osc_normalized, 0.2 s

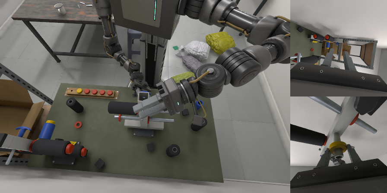R 475 168 230, 72 58 38, -24 73 -64, 51. L 646 223 511, 63 -71 -30, 3 -36 93, 32. Base. Camera 771 290 884, -42 -17 -89, -38 92 0

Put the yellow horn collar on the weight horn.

[0.000, 0.000, 0.000, 0.000, 0.000, 0.000, -0.21, 0.000, 0.000, 0.000, 0.000, 0.000, 0.000, 0.42, 0.000, 0.000, 0.000]
